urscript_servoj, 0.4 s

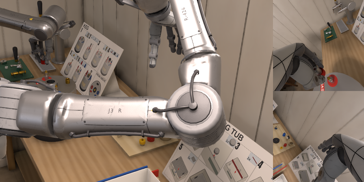R joints 60 86 -15 113 -94 98 -139, 498 -328 540, 0 0 -100, 100 0 0, 104, tips 9 -10 133, 25 112 135, 7 113 135, -11 113 131. L joints 74 61 -74 114 70 -115 150, 619 326 291, 0 0 -100, -9 -100 0, 17, tips 16 -34 134, 25 -67 136, 6 -67 135, -11 -47 60. Torso joints 776. Base. Camera -357 -888 980, 70 53 -48, 62 -79 3
servoj([1.0508, 1.4956, -0.2703, 1.9728, -1.6340, 1.7099, -2.4285]) # right
rq_move(0) # right
set_thumb([0.009, -0.010, 0.133]) # right
set_index([0.025, 0.112, 0.135]) # right
set_middle([0.007, 0.113, 0.135]) # right
set_ring([-0.011, 0.113, 0.131]) # right
servoj([1.2955, 1.0615, -1.3000, 1.9866, 1.2232, -2.0144, 2.6221]) # left
rq_move(214) # left
set_thumb([0.016, -0.034, 0.134]) # left
set_index([0.025, -0.067, 0.136]) # left
set_middle([0.006, -0.067, 0.135]) # left
set_ring([-0.011, -0.047, 0.060]) # left
set_torso([0.776])
set_base([0.000, 0.000, 0.0000])

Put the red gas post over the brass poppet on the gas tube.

servoj([1.0491, 1.4973, -0.2676, 1.9745, -1.6322, 1.7081, -2.4267]) # right
servoj([1.2962, 1.0609, -1.3007, 1.9873, 1.2239, -2.0169, 2.6232]) # left
rq_move(251) # left
set_thumb([0.015, -0.058, 0.126]) # left
set_index([0.023, -0.053, 0.131]) # left
set_middle([0.006, -0.056, 0.130]) # left
set_ring([-0.012, -0.047, 0.060]) # left
set_base([0.000, 0.000, -0.0008])
